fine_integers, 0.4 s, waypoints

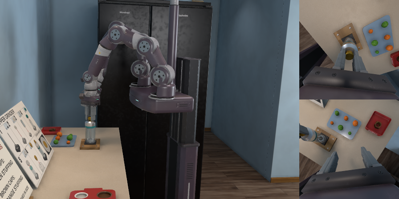R 368 -249 1063, 36 21 -91, 50 -86 0, 72. L 377 -51 1035, 0 0 -100, 67 -74 0, 25. Base. Camera 608 1653 1456, -31 -93 -18, -95 31 4
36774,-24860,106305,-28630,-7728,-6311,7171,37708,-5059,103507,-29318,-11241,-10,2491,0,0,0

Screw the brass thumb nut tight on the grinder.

36765,-24861,106308,-28626,-7724,-6311,7171,37711,-4971,103523,-31062,-4594,-13,1279,-22,8,0
